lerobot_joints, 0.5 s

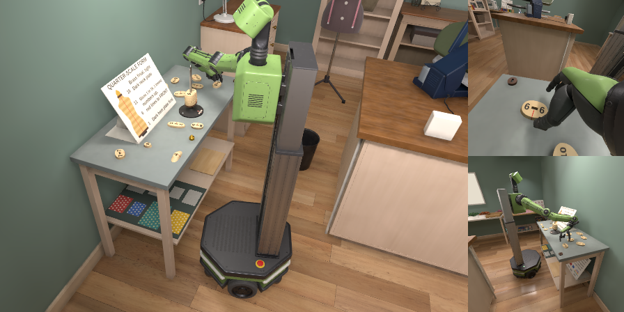R joints 42 51 27 -114 163, 277 -682 834, -23 -36 -90, -90 43 5, 48, tips 15 4 124, 15 90 126, 6 44 74, -10 41 66. Torso joints 649. Base. Camera 83 1212 1811, 2 -77 -64, -100 -7 6
{"j1.pos": 42.2, "j2.pos": 51.3, "j3.pos": 26.5, "j4.pos": -114.1, "j5.pos": 162.7, "grip.pos": 50, "thumb_x.pos": 15.1, "thumb_y.pos": 3.9, "thumb_z.pos": 124.2, "index_x.pos": 15.0, "index_y.pos": 89.6, "index_z.pos": 125.7, "middle_x.pos": 6.2, "middle_y.pos": 43.7, "middle_z.pos": 74.0, "ring_x.pos": -9.8, "ring_y.pos": 40.5, "ring_z.pos": 65.6, "t1.pos": 649.3, "forward.pos": 0.0, "left.pos": 0.0, "turn_left.pos": 0.0}

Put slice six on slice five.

{"j1.pos": 39.4, "j2.pos": 51.0, "j3.pos": 28.7, "j4.pos": -113.1, "j5.pos": 163.3, "grip.pos": 50, "thumb_x.pos": 15.6, "thumb_y.pos": 3.1, "thumb_z.pos": 124.2, "index_x.pos": 14.2, "index_y.pos": 89.9, "index_z.pos": 125.6, "middle_x.pos": 6.3, "middle_y.pos": 43.7, "middle_z.pos": 73.4, "ring_x.pos": -9.8, "ring_y.pos": 40.6, "ring_z.pos": 64.8, "t1.pos": 649.3, "forward.pos": 0.0, "left.pos": 0.0, "turn_left.pos": 0.0}
